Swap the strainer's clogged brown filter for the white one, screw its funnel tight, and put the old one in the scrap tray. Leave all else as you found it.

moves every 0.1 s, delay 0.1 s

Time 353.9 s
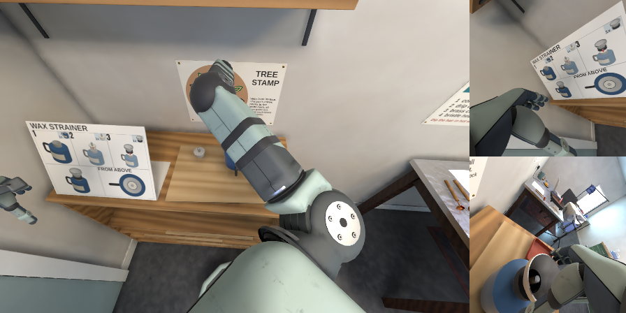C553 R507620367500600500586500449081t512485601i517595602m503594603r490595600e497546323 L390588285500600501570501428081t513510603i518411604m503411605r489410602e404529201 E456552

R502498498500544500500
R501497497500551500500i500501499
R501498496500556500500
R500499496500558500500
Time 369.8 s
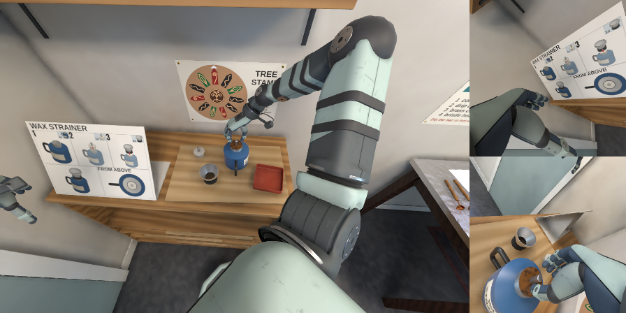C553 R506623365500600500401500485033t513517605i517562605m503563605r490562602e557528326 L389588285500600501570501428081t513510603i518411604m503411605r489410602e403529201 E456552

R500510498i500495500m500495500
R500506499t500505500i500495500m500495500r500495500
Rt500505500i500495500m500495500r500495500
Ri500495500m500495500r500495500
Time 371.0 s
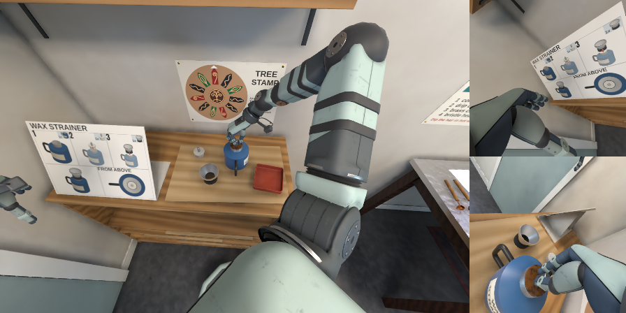C553 R506627365500600500401500485005t513530605i517545606m503549606r490544602e557530328 L389588285500600501570501428081t513510603i518411604m503411605r489410602e403529201 E456552

Rt501515494i500493496
Rt501511496i499495498m501493498
Ri499496499m501492497r500499500
hold
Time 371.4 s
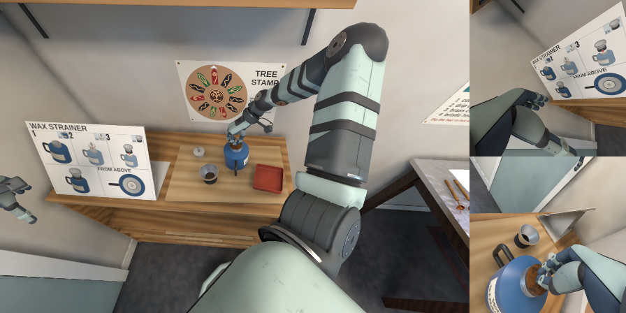C553 R506627365500600500401500485001t513533604i518544605m503550606r490542602e557530328 L389588285500600501570501428081t513510603i518411604m503411605r489410602e403529201 E456552

hold
R500488499500502500500
R501476498500503500500
R507471492500505500500
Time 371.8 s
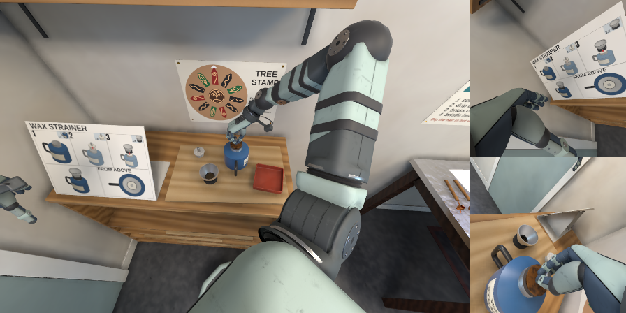C553 R506624365500600500401500487001t513533604i518543605m503550606r490541602e557529327 L389588285500600501570501428081t513510603i518411604m503411605r489410602e403529201 E456552

R516474485500507500500e509478478
R529482476500512500500e505473472
R539491468500517500500t501511496i500495498m501492496e499471468
R544497464500519500500t501513495i499494497m501491496e494474470
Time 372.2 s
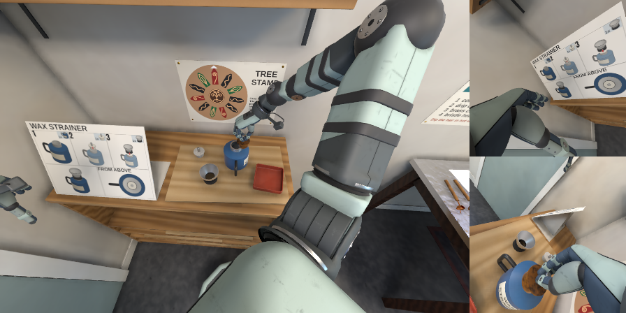C553 R515615358500600500400500501001t513533604i518543605m503550606r490541602e561520317 L390588285500600501570501428081t513510603i518411604m503411605r489410602e403529201 E456552

R545503464500518500500t501515494i499493497e490480479
R542514467500518500500i499494498e487491494
R537526471500520500500m500490496e487504511
R528538478500520500500e490520530
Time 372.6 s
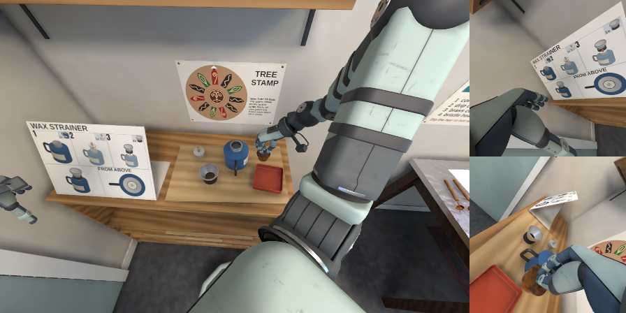C552 R533619345500600500404499529001t514533604i517543605m503550606r490541602e557511309 L389588285500600501570501428081t513510603i518411604m503411605r489410602e403529202 E456552

R519544486499518499500t500512496i500495498m501491496e495532541
R511540492499514499500t500510496i500496498e497535538
R505530496500509500500t499509497i500497498e498530528
R501515497501504500500e499517514
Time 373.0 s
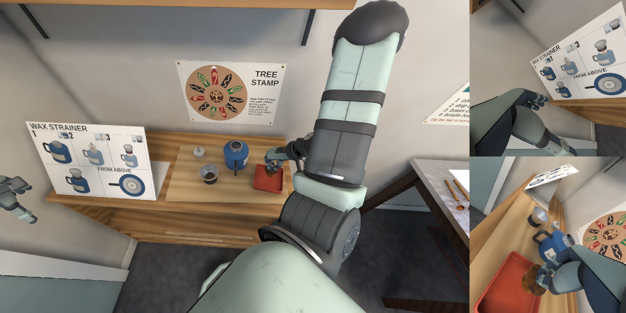C553 R540636339500600499414500551001t514533604i518543605m503549606r490541602e555522322 L389588285500600501570501428081t513510603i518411604m503411605r489410602e403529201 E456552

Ri499497499
R499499498m500492496
R500499499500500500500
hold
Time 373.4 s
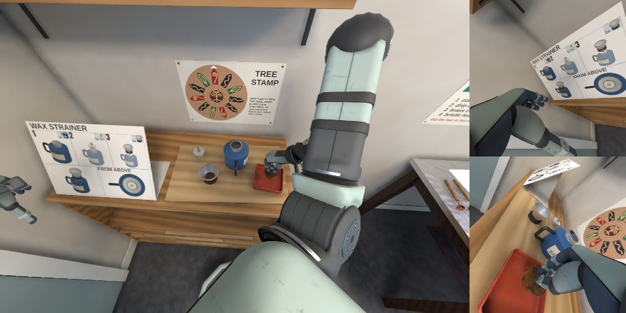C552 R540638339500600500415500552001t514532604i517543605m503549606r490541602e555527326 L389588285500600501570501428081t513510603i518411604m503411605r489410602e403529202 E456552

R500501499501500500500
R500509496504500500500
R501518494507500501500
R501522495506500501500
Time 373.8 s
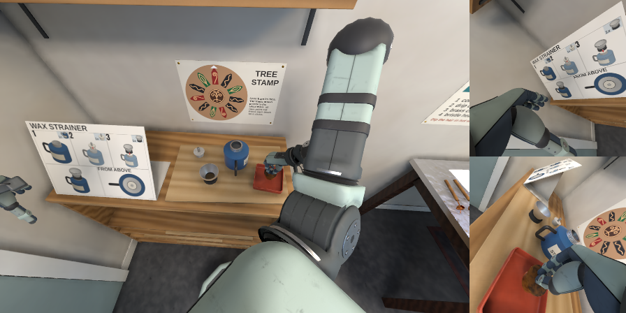C553 R540641338500600503415498552001t514533604i517543605m502549606r490541602e557528326 L389588285500600501570501428081t513510603i518411604m503411605r489410602e403529201 E456552

R501519497
R500511499
hold
hold
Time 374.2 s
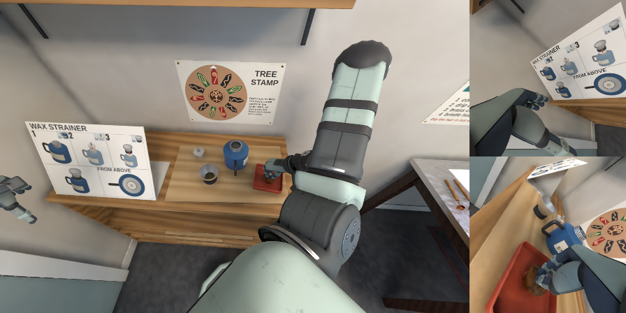C553 R540648338499600507415495552001t514532604i517543605m502549605r490541602e564537329 L389588285500600501570501428081t513510603i518411604m503411605r489410602e402529201 E456552

Rt499512496m501491496
R500500498500499500500t499508497i500498499m501494497
R501500499500498500500t500502499i500499500m501498499
R501500499500496500500t500499500i500501500m500501500
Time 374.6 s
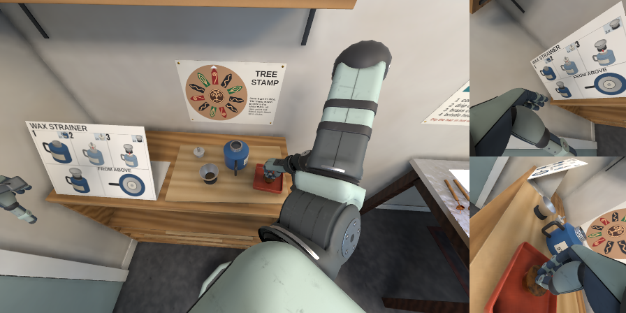C553 R540648338499600507414496551001t513532604i517543605m502549606r490541602e564537330 L389588285500600501570501428081t513510603i518411604m503411605r489410602e403529202 E456552

R501500499500495500500r500501500
R501499499500495500500t500499500i500501500m500501500r500502500
R501499499500495500500t500499500i500501500
R500497499500495500500t500497500i500504500m500503500r500504500
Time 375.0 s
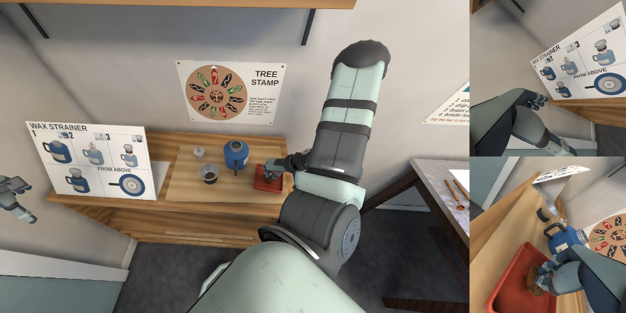C553 R540648338499600507411496546004t514531604i517544605m502551606r490542602e563537330 L389588285500600501570501428081t513510603i518411604m503411605r489410602e403529202 E456552

R500487499t500493500i500511500m500506499r500509500
R500474499500498500500t499490500i500514500m500509499r500514500
R497461499500496500500t499489500i500513500m501509499r500515500
R493454501499494500500m501505500
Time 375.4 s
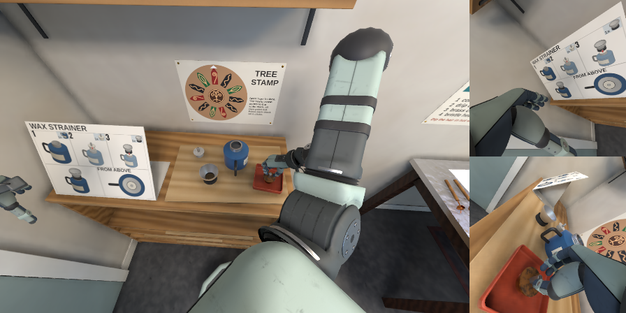C553 R540640338499600507409496541021t513523604i518556605m502558605r490553602e560532328 L389588285500600501570501428081t513510603i518411604m503411605r489410602e403529201 E456552

R482453507499492500500t500496500r500506500
R469456514499489500500
R456470520499489500500
R448485524499490499500
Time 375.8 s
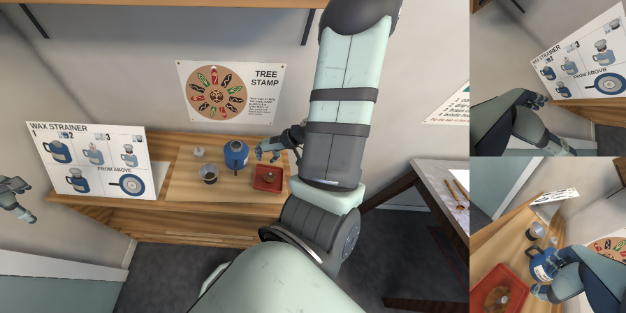C552 R531622343498600505404497529031t513517604i518561605m503561605r490561602e545516318 L389588285500600501570501428081t513510603i518411604m503411605r489410602e403529202 E456552

R444494526499491499500
R443498526499491500500
R444499525499492501500
R444499525499492500500
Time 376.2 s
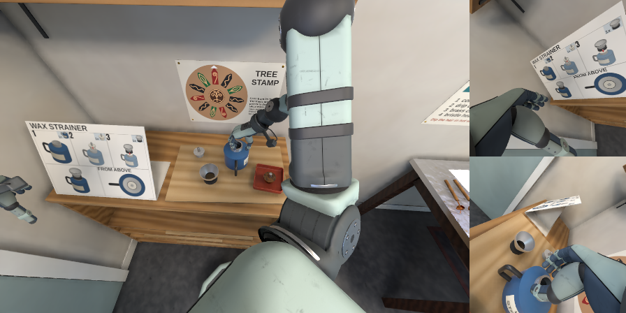C553 R507619354499600503401498515031t513517604i518561605m503561605r490562602e531516317 L389588285500600501570501428081t513510603i518411604m503411605r489410602e403529201 E456552

R444499525500492500500
R444500525500491500500
R444504525500491500500
R446510525500490500500
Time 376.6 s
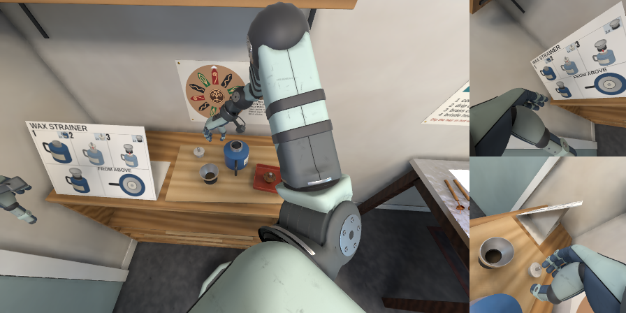C553 R483620365499600501400499503031t513517604i518561605m503561605r490562602e521523321 L390588285500600501570501428081t513510603i518411604m503411605r489410602e403529201 E456552

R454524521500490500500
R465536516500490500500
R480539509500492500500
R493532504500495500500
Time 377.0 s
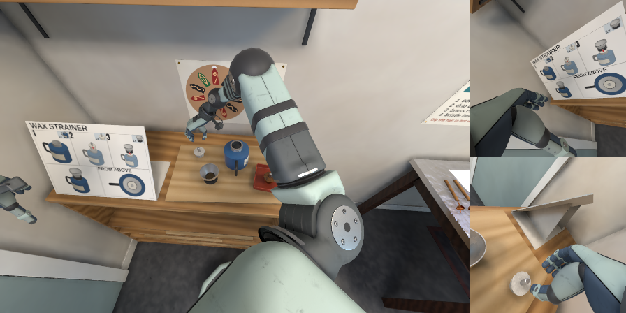C553 R464631373500600500401500488031t513517604i518561605m503561605r490562602e514540330 L390588285500600501570501428081t513510603i518411604m503411605r489410602e403529201 E456552

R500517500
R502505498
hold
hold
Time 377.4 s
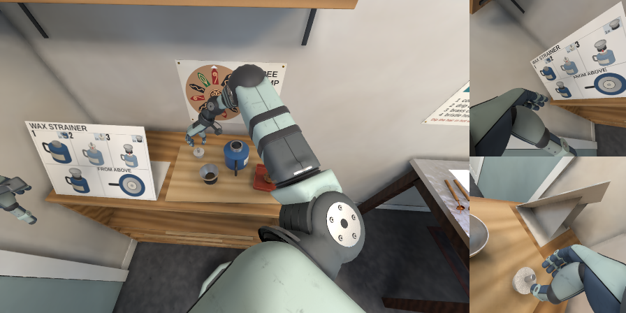C553 R464638373500600500401500485031t513517604i518561605m503561605r490562602e512549333 L390588285500600501570501428081t513510603i518411604m503411605r489410602e403529201 E456552

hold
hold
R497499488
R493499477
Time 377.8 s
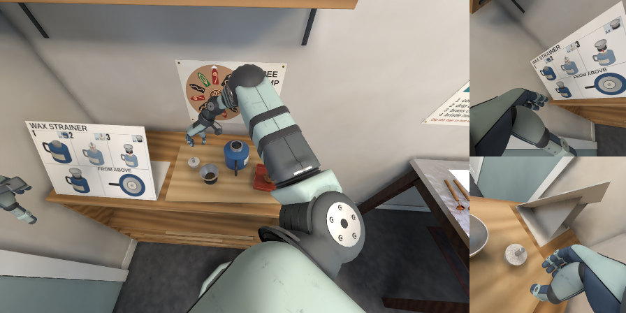C553 R463638373500600500401500485031t513517604i518561605m503561605r490562602e512549333 L390588285500600501570501428081t513510603i518411604m503411605r489410602e403529201 E456552

R490499468
R490500467t500502500m500499500r500498500
R492504474m500499500
R496509484t500507499i500497500m500499500r500495500
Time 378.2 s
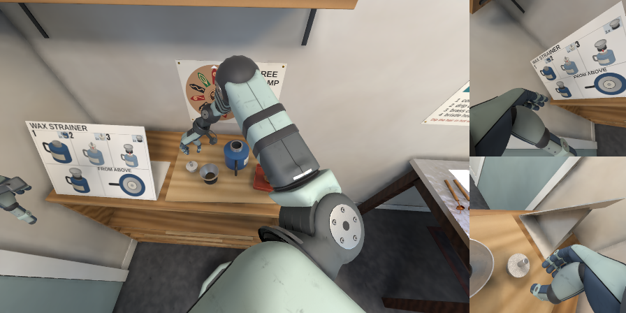C553 R459638361500600500401500485030t513518604i518561605m503561605r490561602e507543328 L390588285500600501570501428081t513510603i518411604m503411605r489410602e403529201 E456552

R499515493t500502500i500498500m500498500r500498500
R501518497t500504500i500496500m500495500r500496500
R501518499i500496500r500496500
R501515499t500503500m500495500r500495500
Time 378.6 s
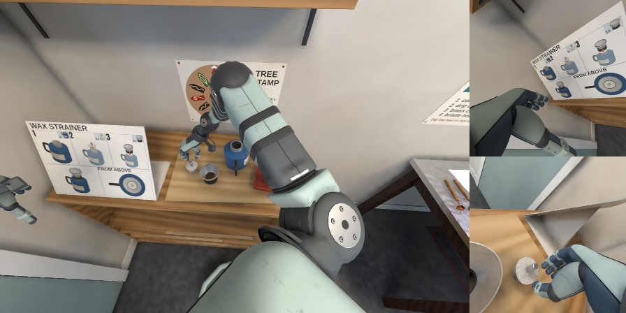C553 R459645358500600500401500485023t513522604i517558605m503557605r490557602e504545328 L390588285500600501570501428081t513510603i518411604m503411605r489410602e403529201 E456552

R501509499t500503500i500496500m500495500r500495500
Rt500503500i500496500m500495500r500495500
Rt500503500m500495500r500495500
Rt500504500i500496500m500495500r500495500
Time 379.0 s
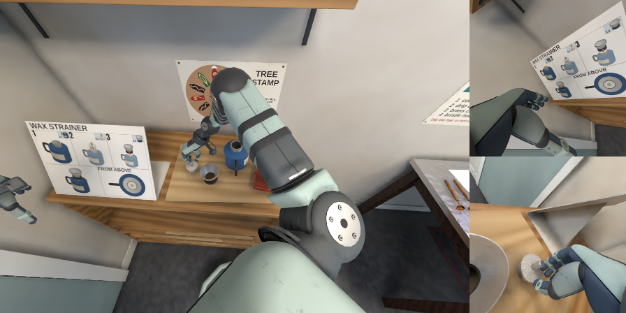C553 R459648359500600500401500485014t513526604i517553605m503552605r490550602e504548329 L390588285500600501570501428081t513510603i518411604m503411605r489410602e403529201 E456552

Rt500504500i500496500m500495500r500495500
Rt500504500i500496500m500495500r500495500
Rt500504500i500496500m500495500r500495500
Rt500504500i500496500m500495500r500497500
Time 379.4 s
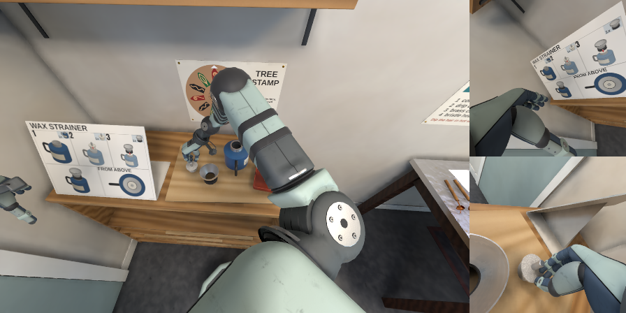C553 R459648358500600500401500485004t513530604i517549605m503546605r490544602e504548329 L390588285500600501570501428081t513510603i518411604m503411605r489410602e403529201 E456552

Rt500504500i500496500m500497500
Rt500504500i500495500
Ri500497500
Rt500505498i500497499m500498499
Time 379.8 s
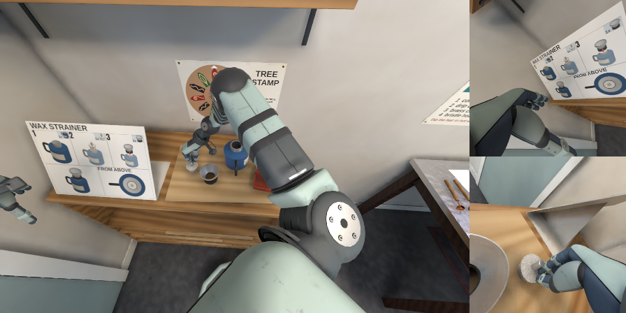C553 R459648359500600500401500485000t513534605i518544606m503542605r490542602e504548329 L390588285500600501570501428081t513510603i518411604m503411605r489410602e403529201 E456552

Rt501512495i500494497m500496498
hold
Rt500503499i500498499m500499499
hold
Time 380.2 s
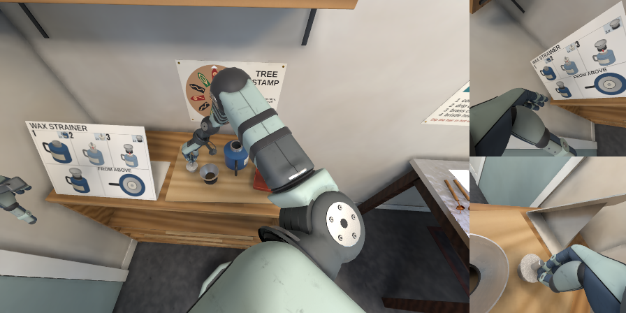C553 R459648358500600500401500485000t513537603i518544605m503540605r490542602e504548329 L390588285500600501570501428081t513510603i518411604m503411605r489410602e403529201 E456552

hold
hold
Rm500499500
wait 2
R500499500t500501500i499499500m500501500r500502500
R499499500t500493501i500507501m500509501r499507500
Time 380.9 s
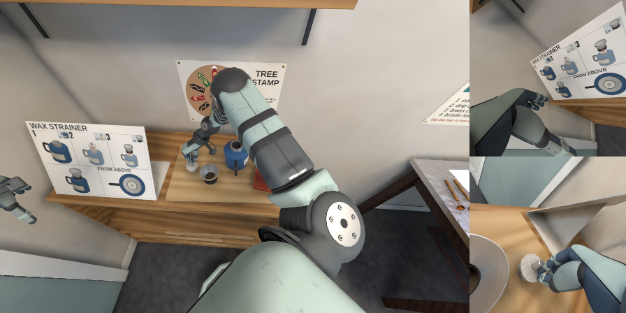C553 R459648359500600500401500485000t513536604i518544605m503541605r490542602e504548329 L390588285500600501570501428081t513510603i518411604m503411605r489410602e403529201 E456552

R498500500t500484501i501514501m500514501r500516500
R498500499t500482500i500517500m500515500r500517500
R497499498i500512500m500511500
R497499498m500508500r500506500
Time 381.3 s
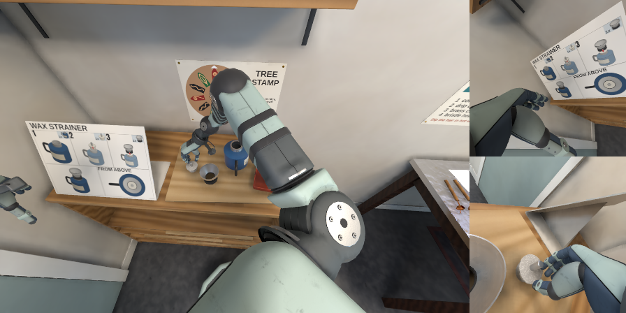C553 R458648359500600500401500485023t513521605i518559606m503555605r489558602e503549329 L390588285500600501570501428081t513510603i518411604m503411605r489410602e403529201 E456552

R498499497t500497500
R500500496i500500499r500501500
R501499493
R502499491
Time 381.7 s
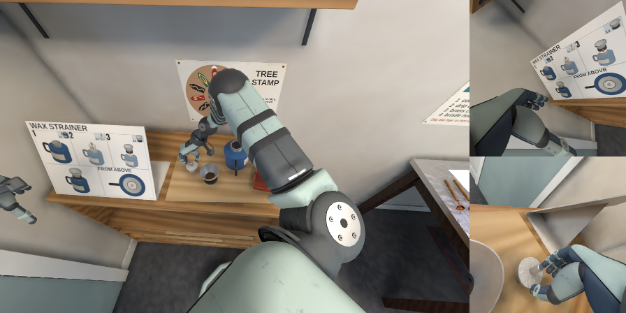C553 R457648358500600500401500485032t512517604i518562605m503561606r489562602e503549328 L390588285500600501570501428081t513510603i518411604m503411605r489410602e403529201 E456552

R502499490
R502499490t500502500i500499500m500497499r500498500
R502499491i499500500m500499499r500497500
R502500493t500506499i499498500m500498499r500494500
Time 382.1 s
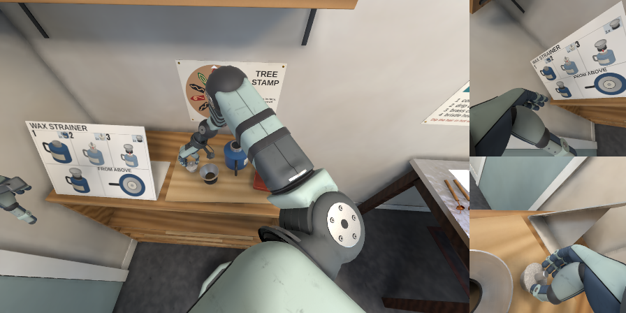C553 R457648354500600500401500485031t513517604i518561605m503560605r490561602e502547327 L390588285500600501570501428081t513510603i518411604m503411605r489410602e403529201 E456552

Rt500501500i500500501m500499500r500499500
Rt500503500i500496500m500496500r500497500
Rt500503500i500495500r500494500
Ri500494500m500496501r500494500
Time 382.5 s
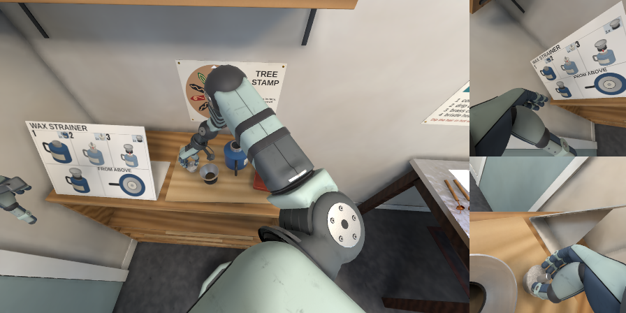C553 R457649353500600500401500485025t513521604i518559605m503557605r489557602e501546326 L390588285500600501570501428081t513510603i518411604m503411605r489410602e403529201 E456552

Rt500504500i500495500m500496500r500494500
Ri500495500m500495500r500494500
Rt500503500i500495500m500495500r500494500
R501499499t500503500i500495500m500495500r500494500
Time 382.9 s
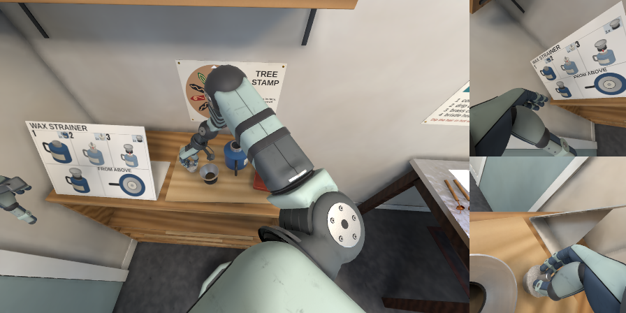C553 R457649353500600500401500485015t513525604i517552605m503552605r489549603e501546326 L390588285500600501570501428081t513510603i518411604m503411605r489410602e403529201 E456552

Rt500504500i500495500m500495500r500494500
Rt500504500i500494500m500495500
Rt500504500i500494500m500495500
Rt499500500i500495500m500499500
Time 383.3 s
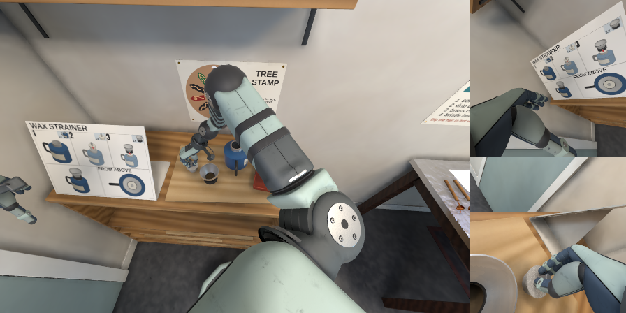C553 R457648353500600500401500485006t513528604i518546606m503547606r489543603e501546326 L390588285500600501570501428081t513510603i518411604m503411605r489410602e403529201 E456552

Rt500507498i500497498m501498498r500499500
Rt501513495i500495496m501496497
Rt502517494i499494496m501494497
Rt500510497i500497499m500495498
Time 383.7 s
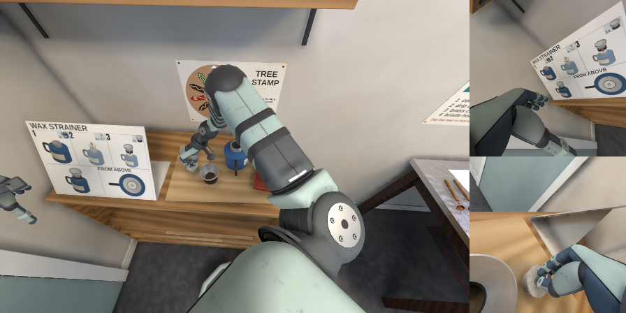C553 R457648353500600500401500485002t513531604i518542604m503548606r489541603e501546326 L390588285500600501570501428081t513510603i518411604m503411605r489410602e403529201 E456552

Rm500493497r500499500
Rt499507498
Rt499508497i499497499m501492497r500498499
hold
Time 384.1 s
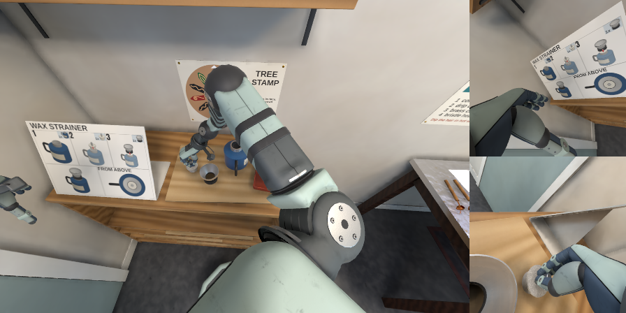C553 R457648353500600500401500485001t514531604i518541604m503548606r489541603e501546326 L390588285500600501570501428081t513510603i518411604m503411605r489410602e403529201 E456552

R501497499
R501485499500502500500
R501470499500505500500
R504454500500510500500
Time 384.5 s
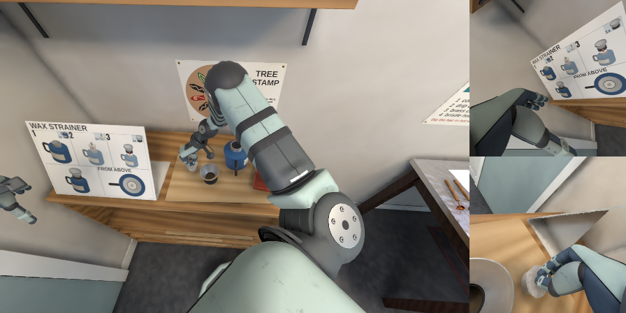C553 R458644353500600500401500487001t514531604i517541604m503548606r489539602e502544325 L390588285500600501570501428081t513510603i518411604m503411605r489410602e403529201 E456552

R509444501500514500500e509456476
R519443503500517500500t499510497m500491496
R529449506500519500500t499512496i500497499
R541461510500518500500t500514495i500496498m501491495
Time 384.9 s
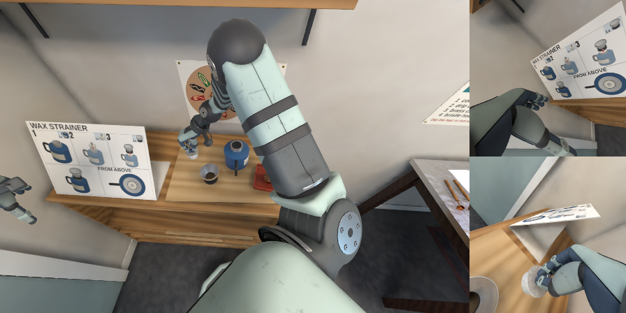C552 R463622354500600500400500509001t514531604i517541604m503547606r489539602e506526317 L390588285500600501570501428081t513510603i518411604m503411605r489410602e403529201 E456552

R551474513500517499500i500495498m502491495
R557487514499516499500t498508497i500498499m502492496
R559495514499515500500
R558501514500516500500m500491495
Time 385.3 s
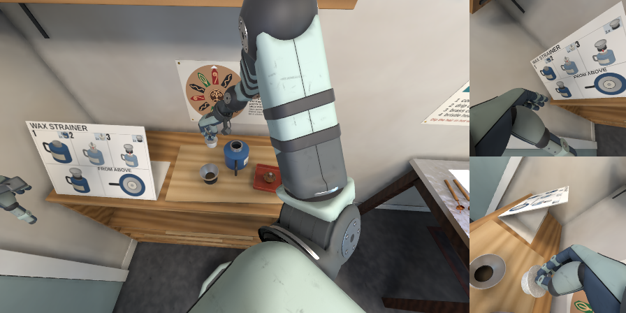C552 R484613360500600500406500533000t514532604i517541604m504548606r489539602e518515311 L390588285500600501570501428081t513510603i518411604m503411605r489410602e403529201 E456552

R555505513500516500500i500499500
R542510509500512499500
R527512505500506499500
R512509502
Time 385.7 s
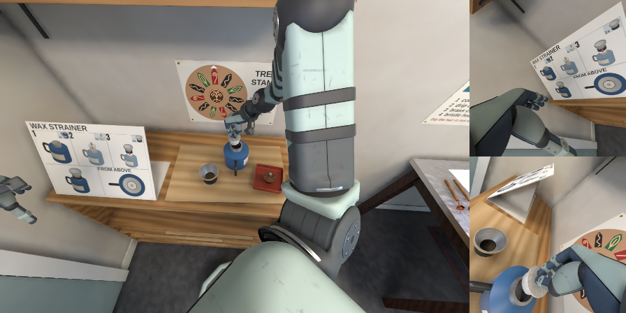C553 R504616365500600499414500551000t514531604i518541604m502547606r489539602e528514314 L389588285500600501570501428081t513510603i518411604m503411605r489410602e403529201 E456552

R503503501501501500500
hold
hold
hold
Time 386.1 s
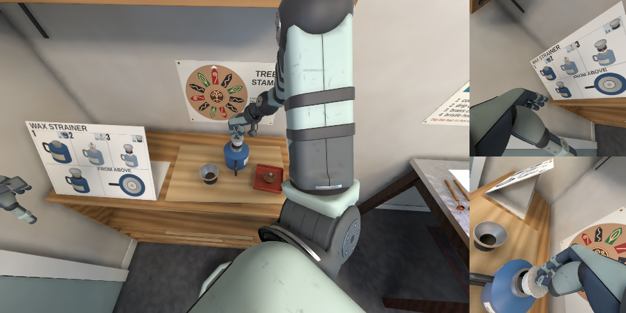C553 R506618365500600500415500552000t514531604i518541604m502547606r489539602e530515316 L390588285500600501570501428081t513510603i518411604m503411605r489410602e403529201 E456552

hold
R500505498503500502500
R499511497506500504500
R499515497
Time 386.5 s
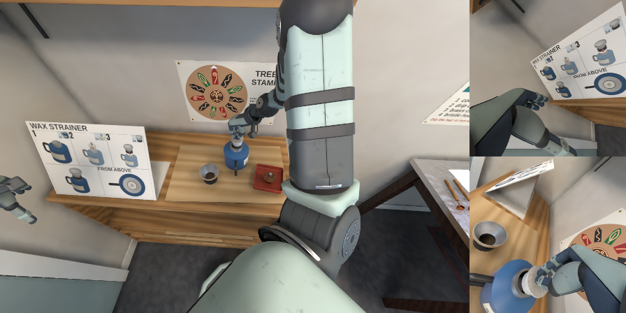C553 R506619365498600503415497552000t514531604i518541604m502547606r489539602e530516316 L390588285500600501570501428081t513510603i518411604m503411605r489410602e403529201 E456552

R500515498502500502500
R500515499
R500514498
R500508499
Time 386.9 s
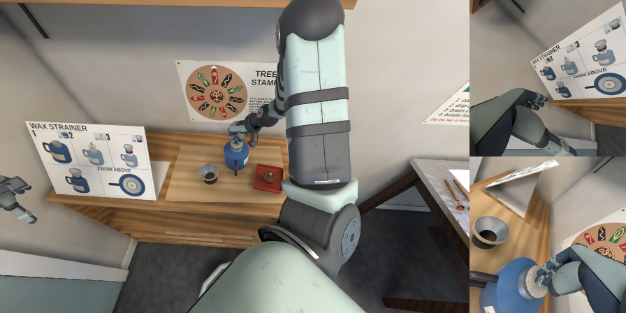C553 R505626365496600506415493552000t514531604i518541605m502547606r489539602e531520321 L389588285500600501570501428081t513510603i518411604m503411605r489410602e403529201 E456552

Rt497509497i500499499m501491495
hold
hold
R501500499500498500500t498507498m501493497
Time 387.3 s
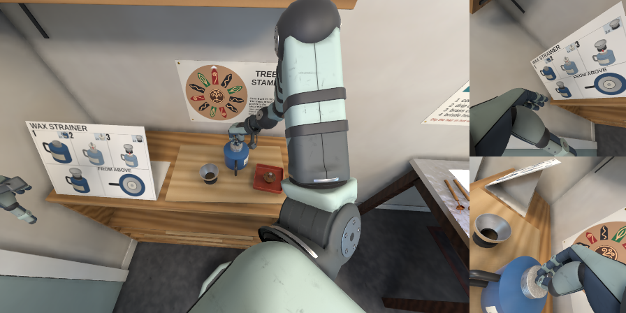C553 R505627365496600506415493552000t513531604i518541604m502547605r489539602e531521323 L390588285500600501570501428081t513510603i518411604m503411605r489410602e403529201 E456552

R501499499500496500500t499502499i500500501m501498499
R501499499500495500500t500499500i500501500m500501500
R501500499500495500500r500501500
R501500499500495500500t500499500i500501500m500501500r500502500
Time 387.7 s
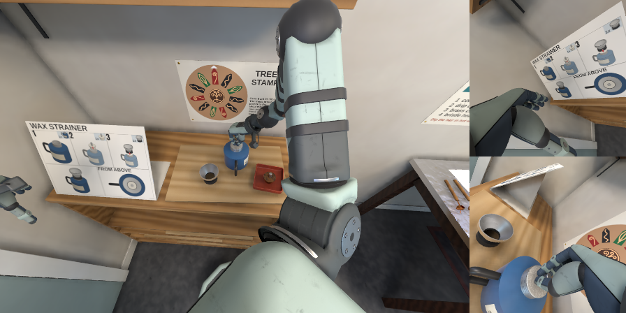C553 R506627365495600506412493547002t514530604i518542604m502549606r489539602e532522323 L389588285500600501570501428081t513510603i518411604m503411605r489410602e403529201 E456552

R501497499500495500500t500499500i500502500
R501487499t500497500i500504500m500503500r500504500
R500476498500500500500t499493500i500510500m500507499r500509500
R496474495500502500500t499490500i500514501m501510499r500512500
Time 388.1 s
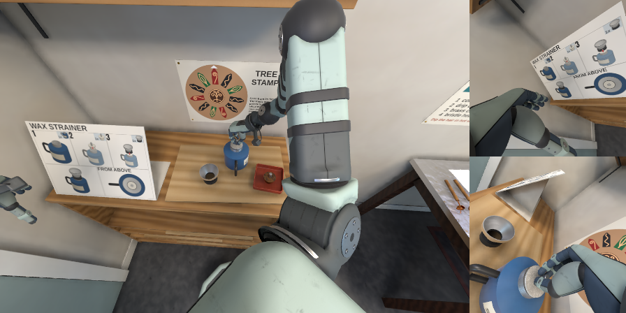C553 R506624365495600505410493543007t514528604i518545604m502551606r489543602e533521322 L390588285500600501570501428081t513510603i518411604m503411605r489410602e403529201 E456552

R492478492500502499500t499488500i500515501m501511500r500519501
R488486488499502499500t500488500i500514501m501511500r500514501
R484492485t500488500i500513500m501510500r500514500
R480495482499501499500t500488500i500512500m500511500r500511500
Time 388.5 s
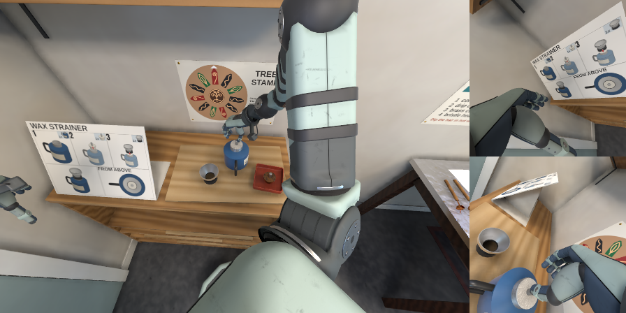C552 R502616362496600505411495545036t513515604i518563605m503564605r489561603e530514315 L389588285500600501570501428081t513510603i518411604m503411605r489410602e403529202 E456552

R479497481499502499500t500488500i500512500m500511500r500512500
R476498477t500488500i500511500m500511500r500514500
R474499475499502500500t500488500i500511500m500511500r500513500
R474502476499502499500t500488499i500511500m500511500r500511499
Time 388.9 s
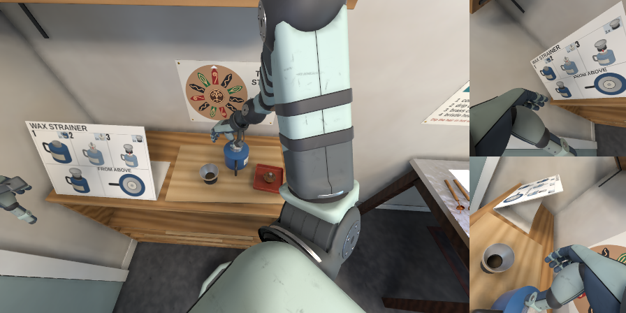C553 R492615353497600503412496547065t513500604i518578605m503578605r489577603e523511309 L390588285500600501570501428081t513510603i518411604m503411605r489410602e403529201 E456552

R476507478t500489498i500509499m500511500r500511499e471503487
R479512481499501499500t500489496i500510497m500511498r500512497
R482518483499502499500t500493496i500507496m500508497
R485529486499502500500t500497498i500505497
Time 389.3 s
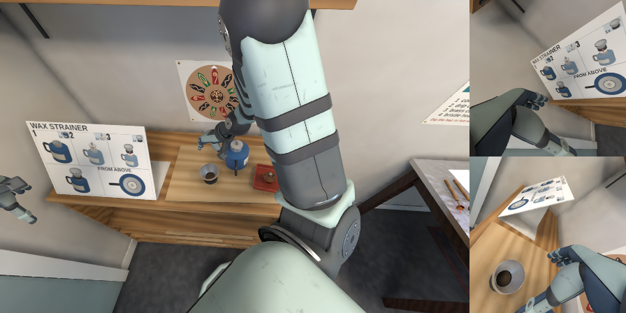C552 R482619345499600502413498549081t513486602i518591604m503592604r489592601e512512303 L390588285500600501570501428081t513510603i518411604m503411605r489410602e403529202 E456552

R487538488499502500500
R492538493499501499500t502500501
R497531497499501499500t502500500
R500518499t500501500
